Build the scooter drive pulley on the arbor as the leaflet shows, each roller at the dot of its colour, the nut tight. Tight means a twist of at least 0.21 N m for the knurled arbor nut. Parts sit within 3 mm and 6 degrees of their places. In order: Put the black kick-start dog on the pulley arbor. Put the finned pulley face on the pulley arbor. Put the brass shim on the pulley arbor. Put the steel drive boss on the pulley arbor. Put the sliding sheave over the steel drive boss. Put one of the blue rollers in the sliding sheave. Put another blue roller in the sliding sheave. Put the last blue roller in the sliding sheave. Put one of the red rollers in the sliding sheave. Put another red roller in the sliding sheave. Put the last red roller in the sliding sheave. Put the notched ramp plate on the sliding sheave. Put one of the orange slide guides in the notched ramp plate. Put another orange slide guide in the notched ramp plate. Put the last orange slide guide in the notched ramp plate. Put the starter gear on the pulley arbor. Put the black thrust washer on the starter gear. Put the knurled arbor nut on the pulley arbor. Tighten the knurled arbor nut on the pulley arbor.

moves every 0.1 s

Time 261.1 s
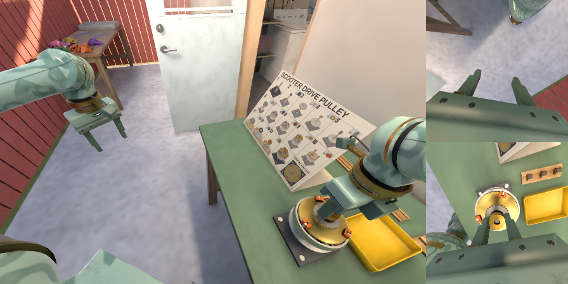C545 R572591286501600500599499514032e630544245 L424586337500600500436500423067e377537282

R499500498499557502500
R499500498500558502500
R498500498500558502500
R498500498499558502500
R498500498500557502500
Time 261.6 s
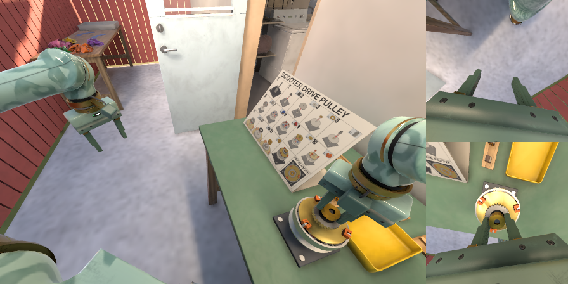C545 R572591286501600500558499418032e630535245 L424586337500600500436500423067e377537282

R498500499500558502500
R498500499500558503500
R498500499500558503500
R498500499500558502500
R498500499500557501500e499491500
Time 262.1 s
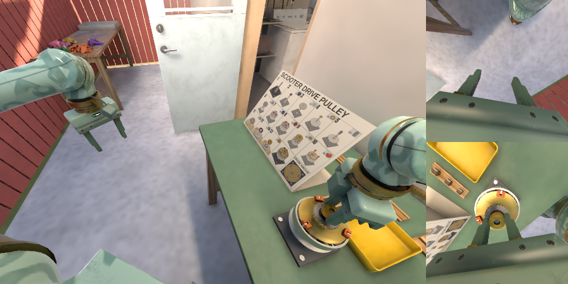C545 R572591286501600500455500411032e630527244 L424586337500600500436500423067e377537282

R498500499500558501500
R497500499500559502500
R497500499500559502500
R498500499500558501500
R498500499500557501500
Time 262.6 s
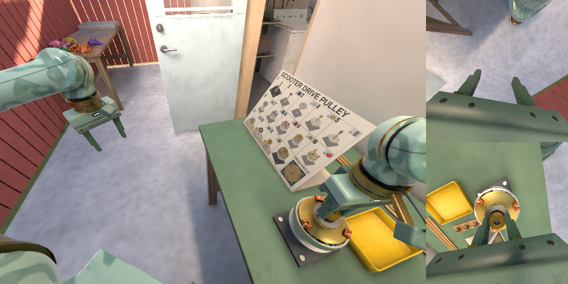C545 R572590286501600500400501500032e628520244 L424586337500600500436500423067e377537282

R498500499500557502500
R498501499500558502500
R498501499500558502500
R498501499500545502500
R498501499500521501500
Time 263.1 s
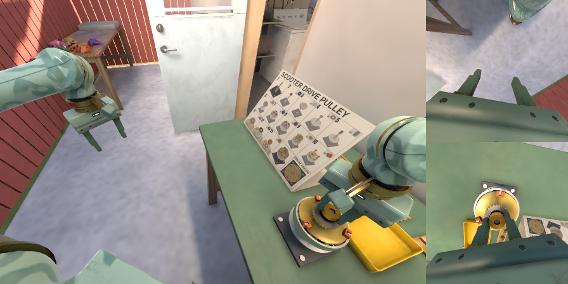C545 R572590286501600499441501581032e626512244 L424586337500600500436500423067e377537282

R498500499501506501500
hold
hold
R498500499500500501512
hold
